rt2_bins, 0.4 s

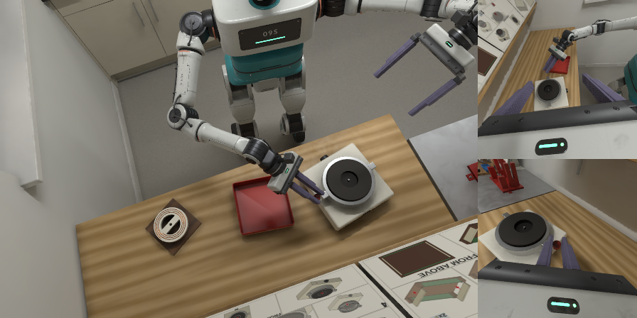R 661 43 146, 51 64 -57, 78 -62 0, 21. L 488 266 407, 26 -75 -61, -95 -32 -2, 128. Base. Camera 899 -142 1181, -37 -3 -93, 17 98 -10

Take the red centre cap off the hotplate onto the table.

0 154 56 114 129 128 95 254 128 128 128 128 128 128 0 128 128 128
